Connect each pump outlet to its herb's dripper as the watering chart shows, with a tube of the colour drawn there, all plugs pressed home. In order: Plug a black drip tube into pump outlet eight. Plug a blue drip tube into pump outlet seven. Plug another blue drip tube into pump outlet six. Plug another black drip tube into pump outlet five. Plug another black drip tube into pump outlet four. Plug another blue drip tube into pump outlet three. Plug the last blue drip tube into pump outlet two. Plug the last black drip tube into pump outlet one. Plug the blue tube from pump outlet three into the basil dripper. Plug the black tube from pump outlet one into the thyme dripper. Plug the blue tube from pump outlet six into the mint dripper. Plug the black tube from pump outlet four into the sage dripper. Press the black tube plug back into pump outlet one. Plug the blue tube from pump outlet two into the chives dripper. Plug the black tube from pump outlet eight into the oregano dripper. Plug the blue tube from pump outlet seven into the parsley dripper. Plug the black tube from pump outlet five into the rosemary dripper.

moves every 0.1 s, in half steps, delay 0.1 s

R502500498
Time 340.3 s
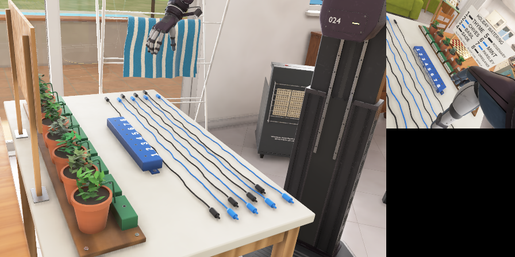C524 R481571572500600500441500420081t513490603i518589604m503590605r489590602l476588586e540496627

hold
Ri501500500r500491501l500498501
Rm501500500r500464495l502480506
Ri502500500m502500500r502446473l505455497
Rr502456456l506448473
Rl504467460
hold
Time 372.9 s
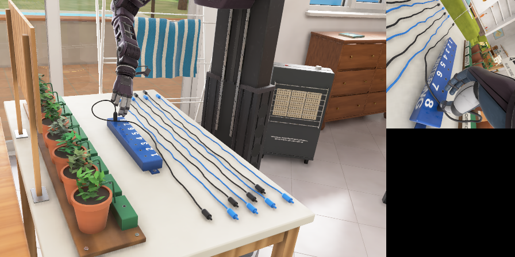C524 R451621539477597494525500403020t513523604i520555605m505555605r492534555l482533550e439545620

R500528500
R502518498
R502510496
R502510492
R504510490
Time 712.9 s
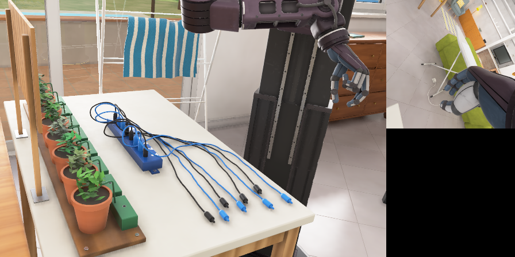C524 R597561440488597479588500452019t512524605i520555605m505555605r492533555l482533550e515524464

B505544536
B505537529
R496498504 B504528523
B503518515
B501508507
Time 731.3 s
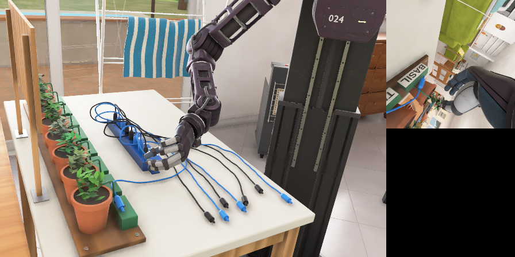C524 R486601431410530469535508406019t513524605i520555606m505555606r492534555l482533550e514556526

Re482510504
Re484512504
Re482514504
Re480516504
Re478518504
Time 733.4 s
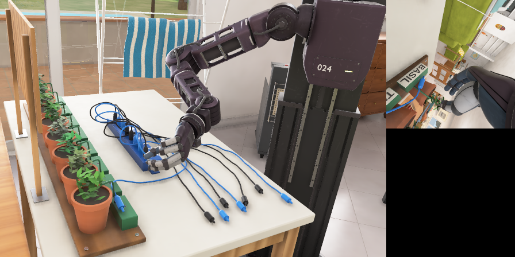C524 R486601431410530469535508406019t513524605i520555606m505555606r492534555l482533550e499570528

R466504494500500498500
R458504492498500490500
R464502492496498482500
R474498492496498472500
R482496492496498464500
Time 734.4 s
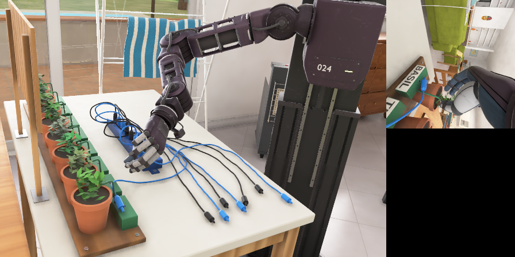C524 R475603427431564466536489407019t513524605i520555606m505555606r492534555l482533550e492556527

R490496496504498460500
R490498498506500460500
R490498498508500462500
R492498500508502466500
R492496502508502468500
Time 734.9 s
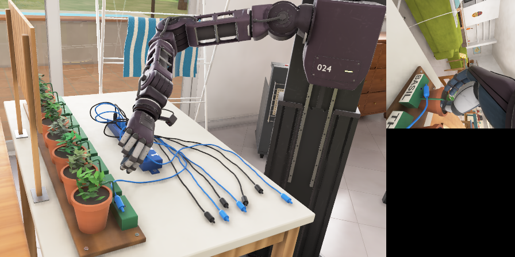C524 R473603426454583469532483407019t513524605i520555606m505555606r492534555l482533550e490548524

R494498502510502470500
R494498500512502468500
R494500500516504466500
R494498500518506466500
R494498500520510466500
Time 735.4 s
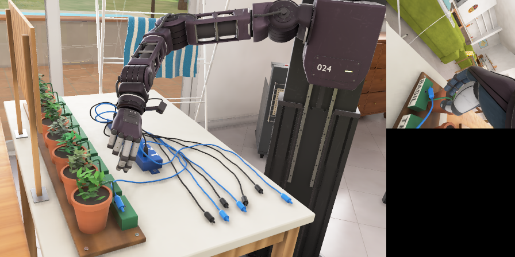C524 R471603427480596480524485404019t513524605i520555606m505555606r492534555l482533550e489548518

R492498500522512468500
R492500500524516470500
R492500498524518474500
R492500498526522476500
R492500496526524480500
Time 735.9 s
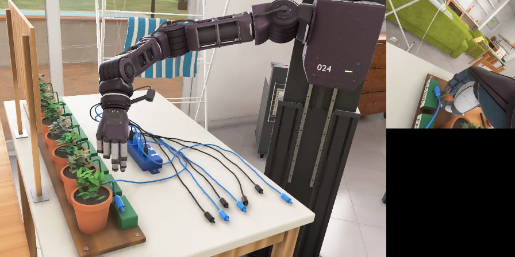C524 R469603427503600498511498401019t513524605i520555606m505555606r492534555l482533550e490551511

R492500496526526484500
R492500496526528486500
R494500496524530488500
R494502496524532492500
R494502498522534494500
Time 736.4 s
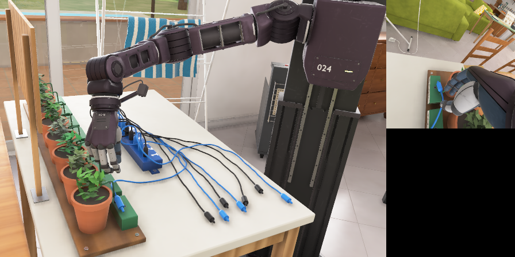C524 R467604427522596519487522403018t513524605i520555606m505554605r492534555l482533550e493551498

R492502498520536494500m500502500
R492502496520536494500
R490502494518536496500m500504500
R490504494516538498500m500505501
R494502496516538498500m500504501
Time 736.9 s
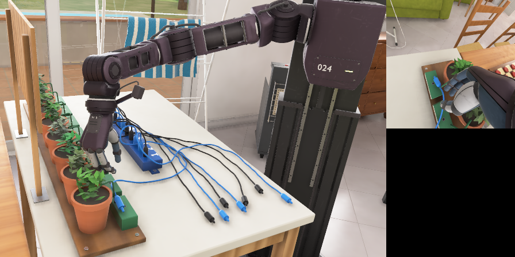C524 R465604427534591526460539417018t513524605i520555606m505554605r492534555l482533550e494550491

R496500498514538498500
R492502500512538500500i500502500m500499500e502490480
R488504498512540500500e504488480
R488506498510540500500i500504500e504492482
R490508500508540500500i500501500
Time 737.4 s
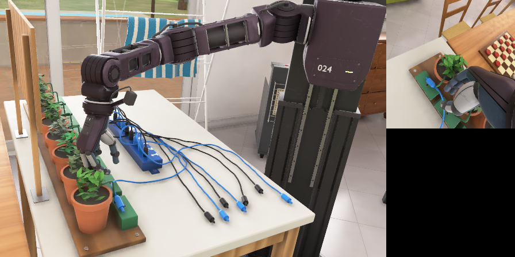C524 R464604426543587523436547439019t513524605i520555606m505555606r492534555l482533549e496548487

R492508504506540500500
R490510506506536500500l500500501
R488514510504532498500
R486522514502522498500
R486530516502514498500r501501501l500501501
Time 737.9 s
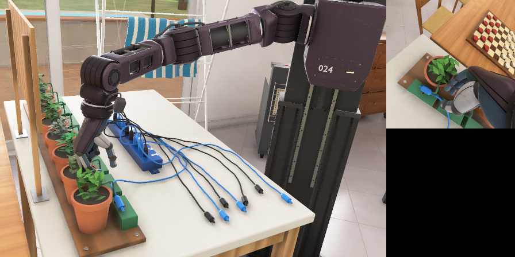C524 R463605423547587514422549460019t513524605i520555605m505555605r491533555l482532550e497548483

R488530520
R488530520l501501502
Rr501502502
Rl501502502
hold
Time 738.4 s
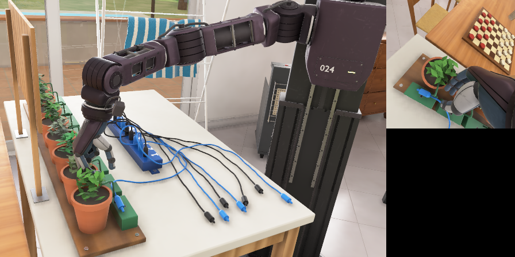C524 R462605423545588514419547464019t513524605i520555606m505555605r492532553l482532549e498548481

R492518516r501503503
R498502506
R506486504r500503504l500502503
R512476510r500503504e482484532
R520472518r499503504l500500501e476480546
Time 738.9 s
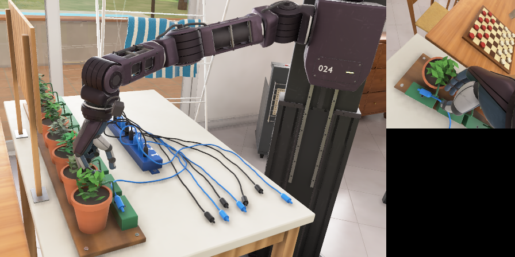C524 R463604423547587514420549466019t513524605i520555606m505555605r492534555l483534551e497547484

R528480522496502498500e476480552
R532488520494502506500r500499500e476484558
R528494514492502518500r500498498l500499499
R526494512488502528500r500498497
R524496512486502536500
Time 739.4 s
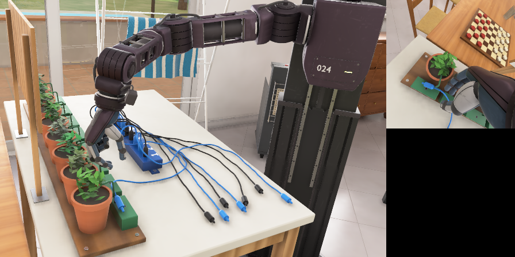C524 R468601427540591509415541465019t513524605i520555606m505555605r492535557l482533551e491543498

R522496514486502536500r500499499l500500499
R522498512486502536500l500500499
R520502512484502538500
R518508512484502538500
R512510510486502538500
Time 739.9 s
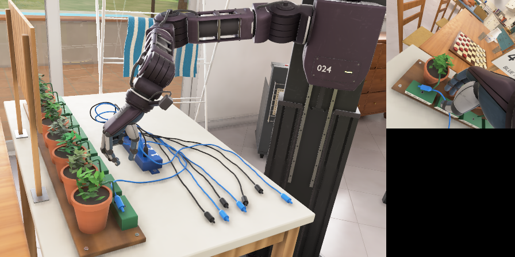C524 R472601429509600496407506464019t513524605i520555606m505555605r492534556l482533550e489543508

R506514508486504538500
R502516506486504538500
R500516502486502538500
R500516500486502536500
R500514500488502532500
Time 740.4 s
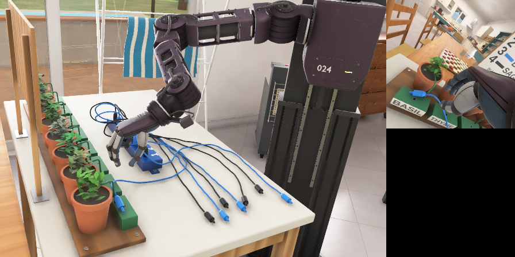C524 R472604430479597485409475467019t513524605i520555606m505555605r492534556l482533550e489546508

R500516498490502522500
R498520498494502512500
R496516498498500506500
hold
hold
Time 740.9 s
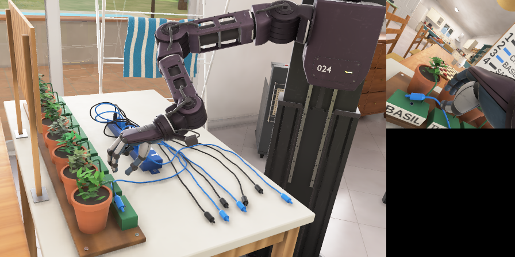C524 R470608430463590479414458470019t513524605i520555606m505555605r492534556l482533550e491551506

hold
hold
R498506496t500502500i500499500m500499500
R494516494t501507499i500496499m500497499r500500499l500500499
R490524492t500502500i500499500m500499500r500500499l500499500
R490530490t500499500r499500500
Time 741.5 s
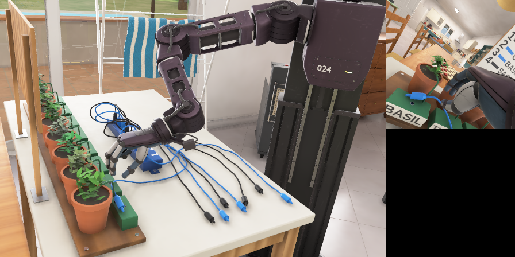C524 R469611428463590479415457470013t513528604i520553605m505553605r492534555l482533550e491552505

R488530492i500501500r500500501l500500501
R490526494e504506486
R494518496
R496512496
hold
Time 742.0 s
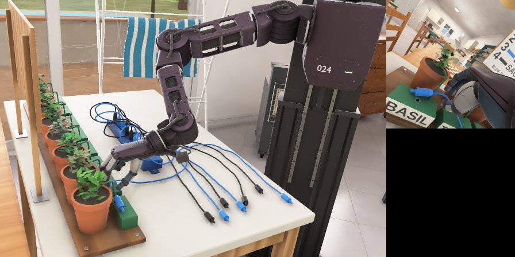C524 R466617427463590479415457470016t513525604i520554605m505554605r492534556l482533551e492554502

hold
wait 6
Rt500505500i500496500m500495500
hold
Rt500505500i500496500m500495500
Rt500504499m500498499
